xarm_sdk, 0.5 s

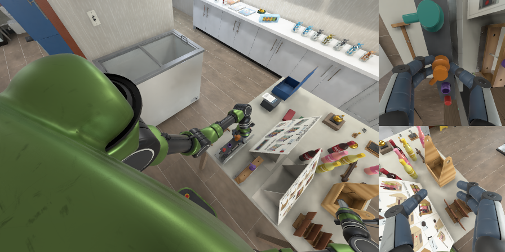R 512 -494 307, 59 -49 -65, -64 -77 0, 57, tips 0 -38 146, 12 37 146, -12 36 146. L 600 64 173, 1 1 -100, -41 -91 -1, 23, tips 0 20 144, 12 -21 146, -12 -19 146. Base. Camera 84 44 1008, 39 33 -86, 65 -76 0
right.set_servo_cartesian([512.4, -494.0, 307.3, -179.8, -49.8, -40.2])
right.set_gripper_position(386)
right.move_thumb(0.0, -37.7, 145.6)
right.move_index(11.5, 36.7, 146.4)
right.move_middle(-11.5, 36.5, 146.5)
left.set_servo_cartesian([599.8, 64.0, 172.8, -179.4, -0.4, -24.5])
left.set_gripper_position(157)
left.move_thumb(0.0, 20.4, 144.1)
left.move_index(11.5, -21.3, 146.3)
left.move_middle(-11.5, -18.9, 145.6)
base.move(0.0, 0.0, 0.0)

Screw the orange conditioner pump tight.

right.set_servo_cartesian([513.0, -494.3, 306.9, -179.8, -49.8, -40.2])
right.set_gripper_position(388)
right.move_thumb(0.0, -37.7, 145.7)
right.move_index(11.5, 36.6, 146.5)
right.move_middle(-11.5, 36.7, 146.5)
left.set_servo_cartesian([600.8, 63.5, 172.9, -180.1, -0.1, -81.7])
left.set_gripper_position(58)
left.move_thumb(0.0, 5.5, 139.2)
left.move_index(11.5, -7.4, 142.2)
left.move_middle(-11.5, -8.7, 142.5)
base.move(0.2, -0.1, 0.0)
